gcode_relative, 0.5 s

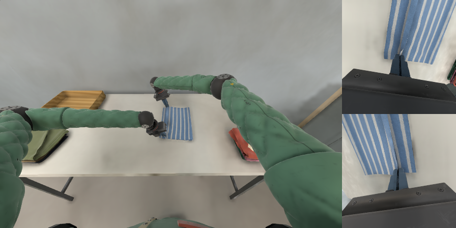R 901 37 835, -19 -40 -90, 3 91 -41, 3. L 602 49 834, 23 -40 -89, -3 -91 40, 2. Base. Head 0 42. Camera 149 4 1432, 74 0 -68, 0 -100 0

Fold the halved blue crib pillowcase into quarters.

T1 G91 G1 X0.9 Y8.9 Z-7.1 A0.0 B0.0 C0.0 S5.3
T2 G91 G1 X-0.2 Y8.6 Z-7.1 A0.0 B0.0 C0.0 S0.0
